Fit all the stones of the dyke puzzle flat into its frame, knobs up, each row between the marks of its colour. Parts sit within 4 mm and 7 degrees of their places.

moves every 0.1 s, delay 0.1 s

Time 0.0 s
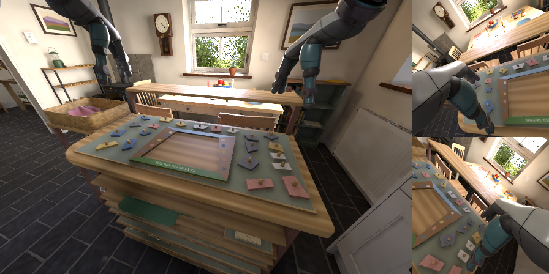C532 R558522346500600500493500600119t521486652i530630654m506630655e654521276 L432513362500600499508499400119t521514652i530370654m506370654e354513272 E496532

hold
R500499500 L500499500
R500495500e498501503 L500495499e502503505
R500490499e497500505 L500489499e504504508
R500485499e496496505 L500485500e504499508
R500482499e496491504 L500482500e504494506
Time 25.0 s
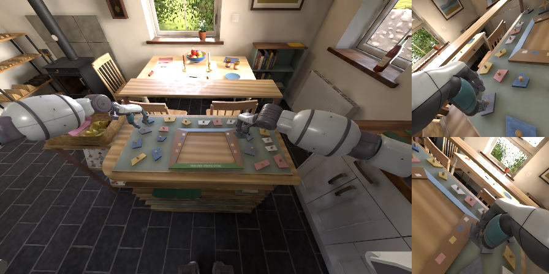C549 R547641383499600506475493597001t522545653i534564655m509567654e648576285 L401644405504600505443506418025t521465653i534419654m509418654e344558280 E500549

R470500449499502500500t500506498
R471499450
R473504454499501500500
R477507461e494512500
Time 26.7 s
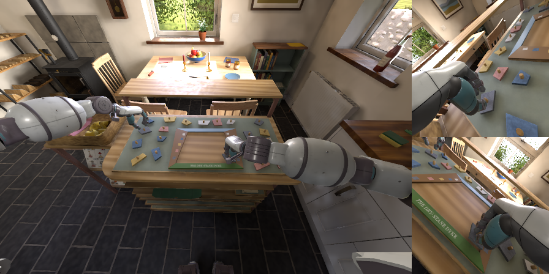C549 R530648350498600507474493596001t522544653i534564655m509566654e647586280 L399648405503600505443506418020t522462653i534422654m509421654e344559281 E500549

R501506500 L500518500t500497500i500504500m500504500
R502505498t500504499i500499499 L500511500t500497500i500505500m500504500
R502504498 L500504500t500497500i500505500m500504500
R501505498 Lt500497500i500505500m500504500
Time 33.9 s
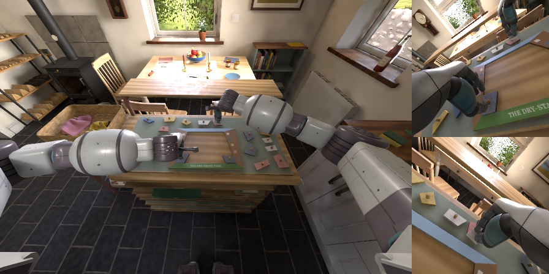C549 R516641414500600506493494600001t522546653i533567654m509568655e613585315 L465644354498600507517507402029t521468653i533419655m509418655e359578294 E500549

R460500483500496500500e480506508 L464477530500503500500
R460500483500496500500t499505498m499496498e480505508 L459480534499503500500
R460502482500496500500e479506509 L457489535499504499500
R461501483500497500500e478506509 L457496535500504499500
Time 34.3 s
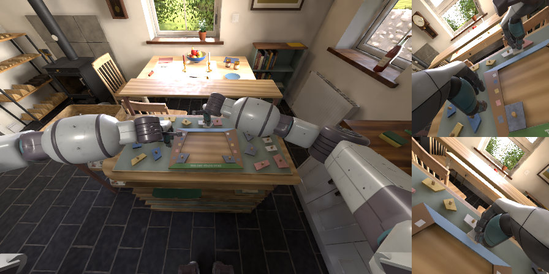C549 R499642407499600506488494599001t522546653i533567654m509568655e606588319 L450635367498600506513506401027t521466653i533419655m509418655e351567288 E500549

R462500483499497500500e478506509 L457500535501504499500
R461500483500496500500e477505508 L458499535501504499500
R464504484500496500500t499506498i500498499e478506506 L461499532501503500500
R470508486e480507504 L467500527501503500500
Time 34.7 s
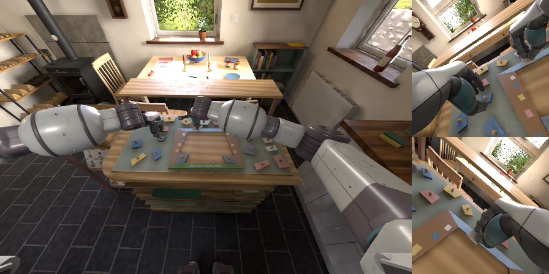C549 R483642399499600506483494598001t522546653i533567654m509568655e596590322 L432635381500600506507506400027t521466653i533419655m509418655e344561280 E500549

R480510490500498500500 L477501518
R488510495 L487500511500501500500
R495506498 L494499505
R498504499 L498500502
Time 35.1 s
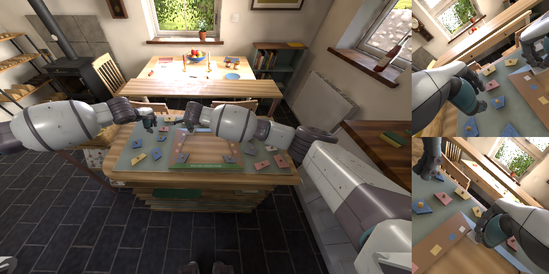C549 R475645396499600506481494598000t522547653i534567654m509568655e590593323 L424635388500600506504506400027t521466653i533419655m509418655e343559278 E500549

hold
hold
hold
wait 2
R500501497500495500500
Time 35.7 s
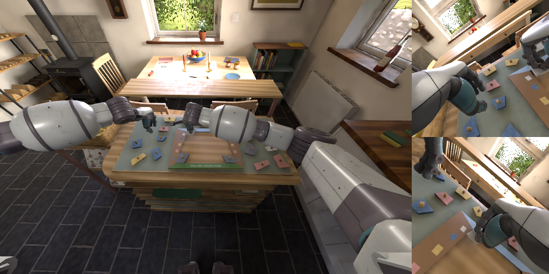C549 R475646396499600506481494598000t522547653i534567654m509568655e589593323 L423635388500600506504506400027t521466653i533419655m509418655e343559278 E500549

R500501496499491499500
R500503497499493499500
R500505499t500507498
R500509499
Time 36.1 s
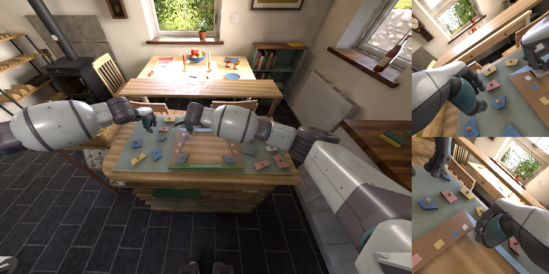C549 R475646395500600506472495596000t522547653i534567654m509568655e591592323 L423635388500600506504506400027t521466653i533419655m509418655e343559278 E500549

R500509500
R499507502
R498505502t500504499i499499500
R499504502
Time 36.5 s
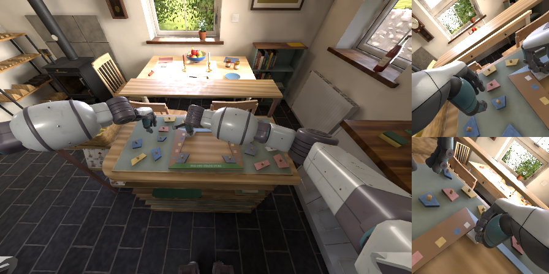C549 R475650394500600505472495596000t522547653i534567654m509568655e591594322 L423635388500600506504506400027t521466653i533419655m509418655e343559278 E500549

R499505501
R500504500
hold
Rt500506498
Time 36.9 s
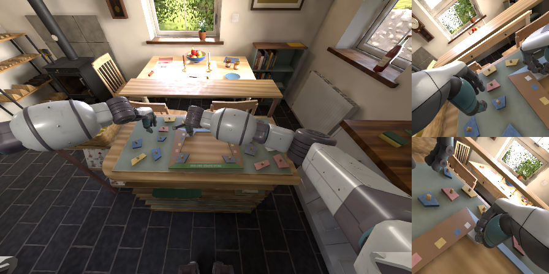C549 R474651395500600505472495596000t522547653i533568654m509567655e590595322 L423635388500600506504506400027t521466653i533419655m509418655e343559278 E500549

Ri500498499
Rt500506498
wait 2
R500503500t499502499i500502500m500501499
Rt499494500i500508500m500508499
Rt499488501i501511501m500513500
Rt499487501i500512500m500513500
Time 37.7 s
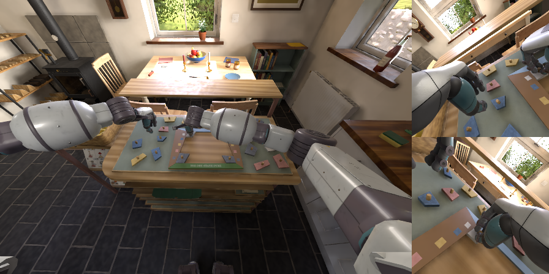C549 R474651395499600505472495596002t522547652i534570654m509569654e590595322 L423635388500600506504506400027t521466653i533419655m509418655e343559278 E500549

R500502500t499487501i500507500
R500500500t500491500m500503500
R500493500t500497500i500502500e502494503
R501486500t500501500m500499500e503491504
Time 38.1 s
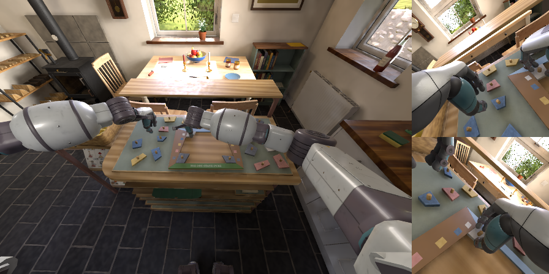C549 R474651395500600505472495596028t521533653i534580654m509582654e590595322 L423635388500600506504506400027t521466653i533419655m509418655e343559278 E500549

R506479499501502500500t500503500e506490502
R513478497500505500500e510492500
R525486494500509500500e517496495
R536496491500513500500e523502489
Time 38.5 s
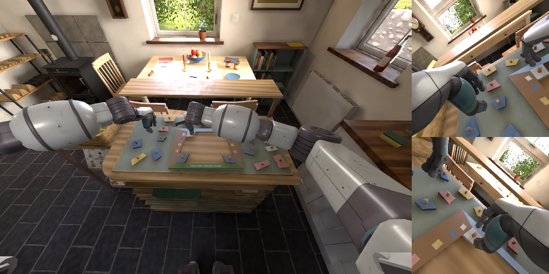C549 R477644395500600506475494597027t521534653i534582654m509581654e593591323 L423635388500600506504506400027t521466653i533419655m509418655e343559278 E500549

R548500490500517500500e528504485
R554499489500520500500e531503483 L502500501
R556500488500521500500e531503482 L506501503500497500500
R556501488500520499500e529503481 L513502507500494500500
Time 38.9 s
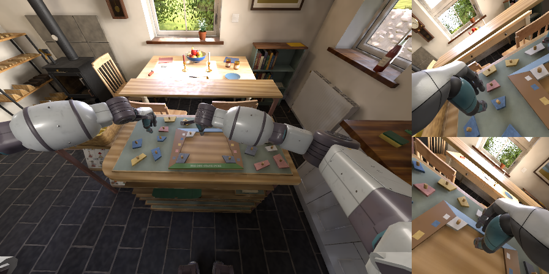C549 R495643391500600506498494600026t521535653i534582654m509581654e604592317 L423635388500600506504506400027t521466653i533419655m509418655e343559278 E500549

R556501488500520499500e528502480 L526504513500488500500
R557500489500521499500e527500480 L539505520500483500500
R557501489500521499500e526499481 L551507525500478501500
R557501489500521499500e526499480 L558508529500475501500
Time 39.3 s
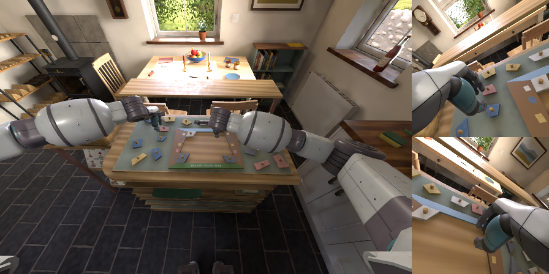C549 R519643386502600506527493596026t521535653i534582654m509581654e617593308 L433636394500600506520506402027t521466653i533419655m509418655e351564289 E500549

R557501488500521500500e525499480 L561509530500474501500
R557499488500521500500e525497479 L561507530500473501500
R557500488499521499500e524497479 L561507529500473501500
R556500488499520499500e522496479 L561507530501473501500
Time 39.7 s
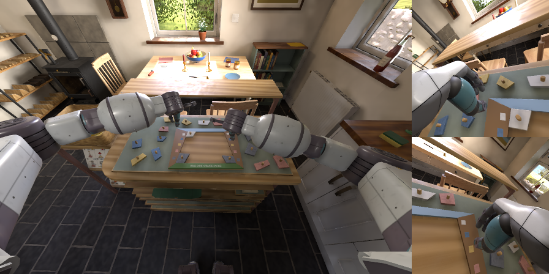C549 R542643381503600506555494584026t521535653i534582654m509581654e628593299 L457639405498600505554505416027t521466653i533419655m509418655e377574313 E500549

R555500489500520499500e522496479 L560507530501474501500
R555501488500520499500e521495479 L559508528500475501500e590500535
R555500489500520500500e520494480 L554507526500476501500e587493529
R555500489500520500500e520493479 L547504525501479501500e582495519
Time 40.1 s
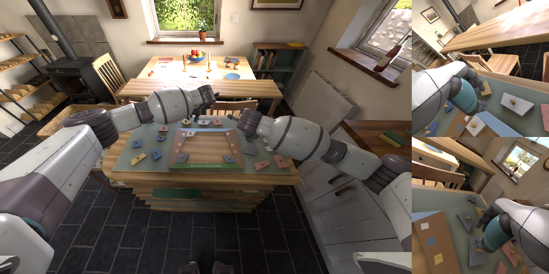C549 R565643376505600504576494564026t521535653i534582654m509581654e637591290 L482643417496600503581505441027t521466653i533419655m509418655e413578330 E500549

R551502489500519500500e517494481 L534507517501485501500e563501509
R544504490500516499500e513495484 L522509510501490501500
R530507493499512499500 L509509505
R518509496499507499500 L502509502
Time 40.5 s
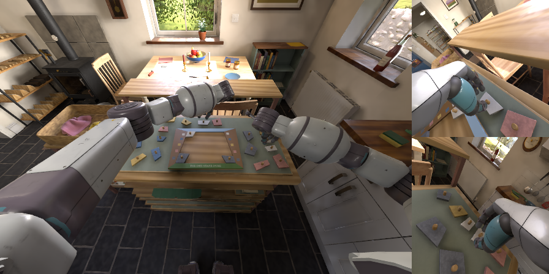C549 R587644372505600503591494542026t521535653i534582654m509581654e645588281 L497645424494600502592506462027t521466653i533419655m509418655e440577336 E500549

R508508498500503499500 L499506501
R503505500 L500504500
R501501500500501500500
hold
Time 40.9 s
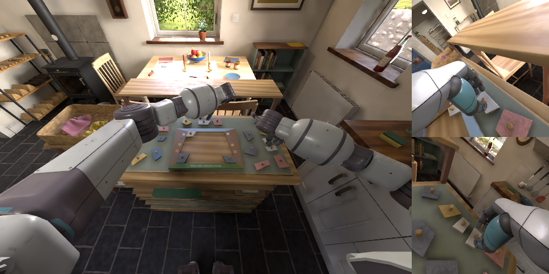C549 R592647371506600503593494536026t521535653i534582654m509581654e646589279 L498648424494600502593506463027t521466653i533419655m509418655e443578335 E500549

R500500500500500500500
hold
hold
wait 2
L499505498t500496500i500503500m500504500
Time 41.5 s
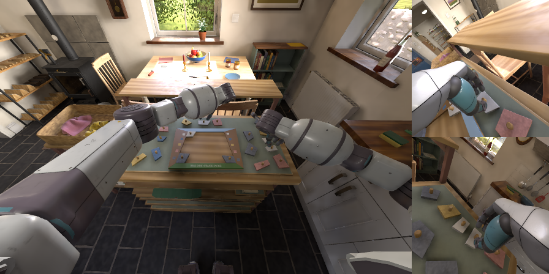C549 R592647371506600502593494535026t521535653i534582654m509581654e646589279 L498648424494600502593506463027t521466653i533419655m509418655e443578335 E500549

L497511496t500495500i500505500m500506500
L497514497t500495500
R500500500 L499512499t500495500i500505500m500506500
L501509500t500495500i500505500m500506500
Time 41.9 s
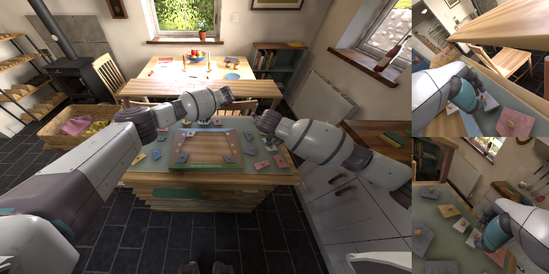C549 R592647371506600502593494535026t521535653i534582654m509581654e646589279 L497652423494600502593506463017t521461653i533424655m509424655e442581335 E500549

L501507500t500495500i500505500m500506500
Lt500495500i500505500m500506500
Lt500495500i500505500m500506500
Lt500495500i500505500m500505500
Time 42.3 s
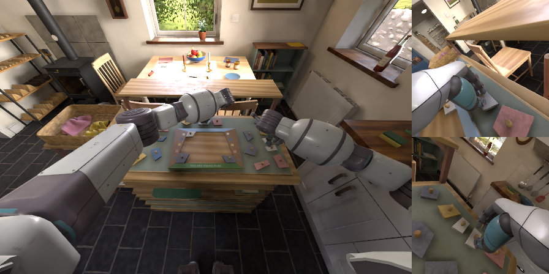C549 R592647371506600502593494535026t521535653i534582654m509581654e646589279 L497654423494600502593506463005t522455654i534430655m509431655e443582334 E500549

Lt500499499i500502499m500501499
Lt500495498m500502498
Lt500493497i499503498m500503497
Li499503499m500503498
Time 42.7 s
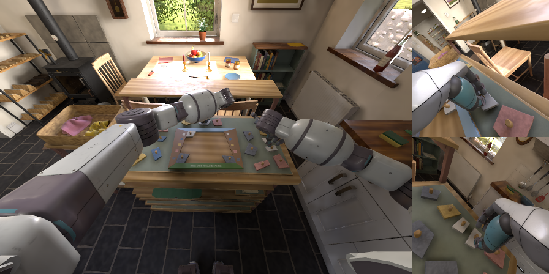C549 R592647371506600502593494535026t521535653i534582654m509581654e646589279 L497655423494600502593506463001t522454653i534431654m509433654e443582334 E500549

hold
L500499500
L500494500
L500488500
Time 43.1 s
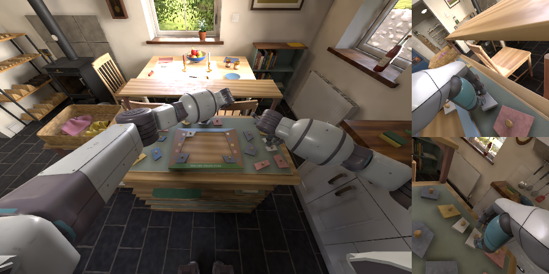C549 R592647371506600502593494535026t521535653i534582654m509581654e646589279 L497654423494600502593506463000t522453653i534431655m509434654e443582334 E500549

L499481499500502500500
L499478497500506500500e484488503
L499479495500513500500e474487502
L499483493500519500500e467489500
